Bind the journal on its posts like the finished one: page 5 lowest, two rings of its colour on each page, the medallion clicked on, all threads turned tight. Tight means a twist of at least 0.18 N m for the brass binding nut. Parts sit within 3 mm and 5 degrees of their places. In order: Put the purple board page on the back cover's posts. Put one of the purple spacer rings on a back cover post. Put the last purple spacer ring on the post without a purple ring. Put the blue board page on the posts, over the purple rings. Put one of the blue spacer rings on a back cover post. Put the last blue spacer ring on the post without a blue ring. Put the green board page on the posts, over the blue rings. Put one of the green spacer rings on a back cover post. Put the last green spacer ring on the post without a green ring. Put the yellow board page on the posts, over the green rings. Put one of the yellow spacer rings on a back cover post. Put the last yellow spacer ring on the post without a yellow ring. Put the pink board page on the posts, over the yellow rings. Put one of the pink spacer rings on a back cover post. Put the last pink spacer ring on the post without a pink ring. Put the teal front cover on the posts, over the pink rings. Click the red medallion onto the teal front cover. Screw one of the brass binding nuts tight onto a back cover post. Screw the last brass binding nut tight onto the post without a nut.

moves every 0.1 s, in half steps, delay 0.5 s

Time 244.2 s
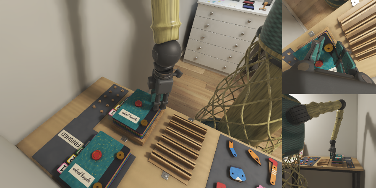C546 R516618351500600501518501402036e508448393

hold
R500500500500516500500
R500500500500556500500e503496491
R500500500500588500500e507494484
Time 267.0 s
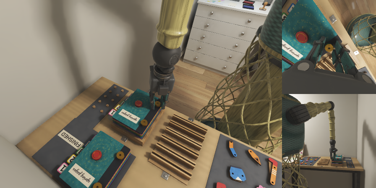C546 R516619351499600500597501526030e528442359

R501500499500398500500
R500498500500396500500
R500500500501396499500e486500520
R500500500501398499500
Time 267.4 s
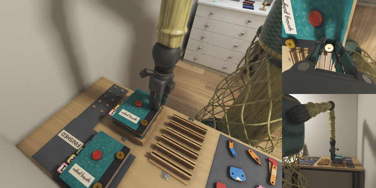C546 R516619352500600500551500586030e527442361

R500500500500394500500
R500498500500400500500
R501498499500436500500
R501500499500476500500
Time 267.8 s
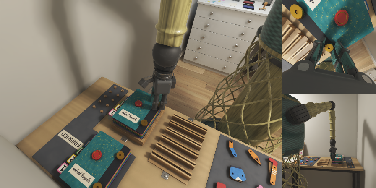C546 R516619351500600500478500597030e525442363

hold
R500500500
R500498500500500500481
hold
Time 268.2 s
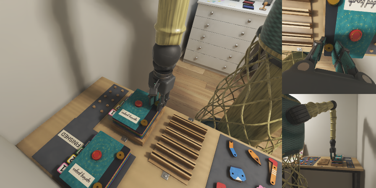C546 R516618351500600500422500562030e523442366

R500500500
hold
R500500500500506500500
R500500500500538500500
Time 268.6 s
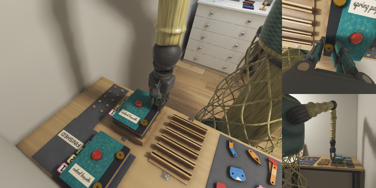C546 R516619351500600500420500561024e523442367

R500500500500578500500
R500500500500598500500
R500500500500600500500
R500500500500600500500
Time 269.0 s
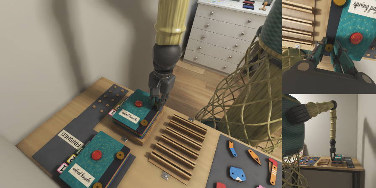C546 R516619351500600500421500562022e523442367

R500500500500600500500
R500500500500600500500
R499500501499600501500
R499502501499602501500
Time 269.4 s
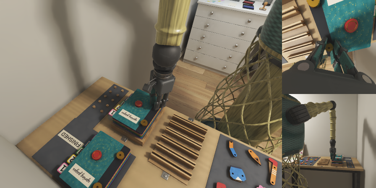C546 R516619351500600500475500597022e525442364

R499502501500602500500
R499502501500602500500
R499502501499604501500
R499502501499604501500
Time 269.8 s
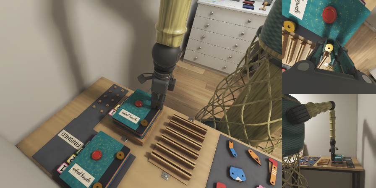C546 R516619351500600500547500588022e526442361

R499502501500604500500
R499502501501604501500
R499502501501600501500
R499502501500568500500
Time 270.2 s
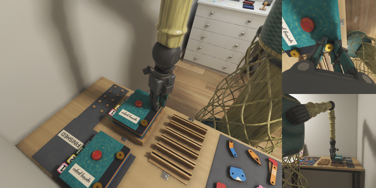C546 R516619351500600499595500532022e527442360

R499502501500528500500
hold
hold
R499502501499546501500
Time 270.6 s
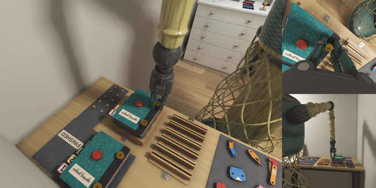C546 R516619351500600500592500461023e529442358

R499502501499584501500
R499502501500564500500
hold
R499500501501506501500
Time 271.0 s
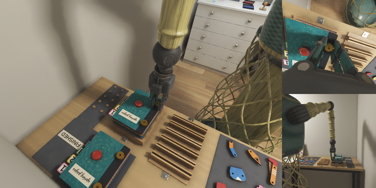C546 R516619351500600500586500449022e529442358

hold
hold
R499500501500500500510
hold
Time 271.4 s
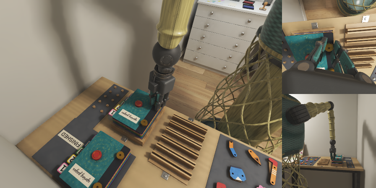C546 R516619351500600500559500419022e529442357

hold
hold
hold
hold
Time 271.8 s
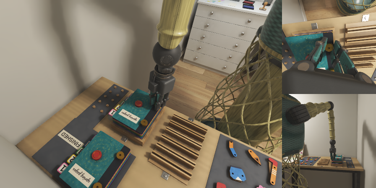C546 R516619351500600500558500419025e529442357

hold
R500478500
R501452501500500500540
R509430511500500500540
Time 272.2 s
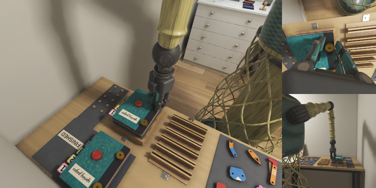C546 R516619352500600500558500419032e529442357

R516422521500500500540
R519416527500500500540
R520416531500500500539
R519422529
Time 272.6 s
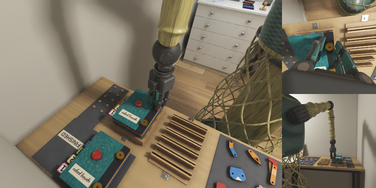C546 R516614352500600500558500419035e532437357

R516432527
R513448521
R509464514e528468508
R504482507e514484503
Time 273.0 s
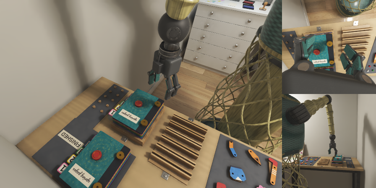C546 R520597357499600499558500419109e541420362

Re506496500
hold
hold
hold
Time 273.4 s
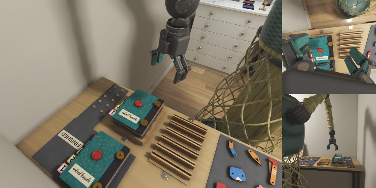C546 R523585362499600499558500419112e549410366

hold
hold
hold
hold
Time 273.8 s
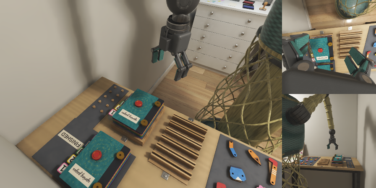C546 R523584362499600500558500419112e550409366

hold
hold
hold
hold
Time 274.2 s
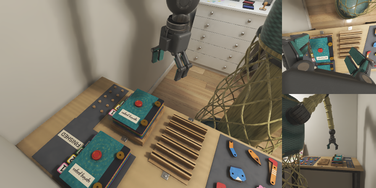C546 R523584362499600500558500419112e550409366

hold
hold
hold
hold
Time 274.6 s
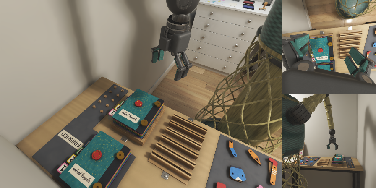C546 R523584362499600500558500419112e550409366

done
